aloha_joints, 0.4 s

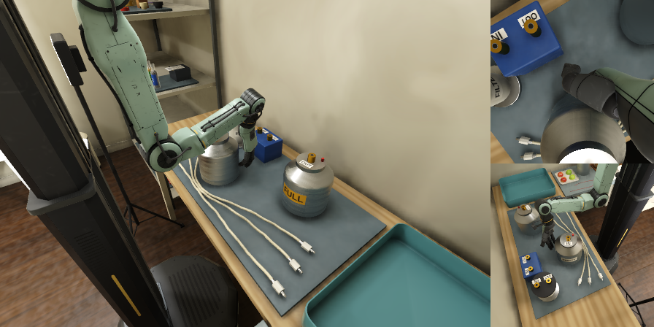R joints -6 -1 108 18 -108 73, 429 157 150, -33 74 -59, 34 -49 -81, 28, tips 68 106 85, 30 144 141, 5 163 139, -17 139 142. Torso joints 790. Base. Camera 36 -621 712, 39 69 -61, 86 -51 -2
[-0.106, -0.016, 1.885, 0.322, -1.885, 1.275, 0.24, 0.068, 0.106, 0.085, 0.030, 0.144, 0.141, 0.005, 0.163, 0.139, -0.017, 0.139, 0.142, 0.790, 0.000, 0.000, 0.000]

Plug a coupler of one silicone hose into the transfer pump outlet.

[0.042, 0.020, 1.887, 0.494, -1.808, 1.342, 0.24, 0.068, 0.106, 0.085, 0.030, 0.144, 0.141, 0.005, 0.163, 0.139, -0.017, 0.138, 0.142, 0.790, 0.000, 0.000, 0.000]
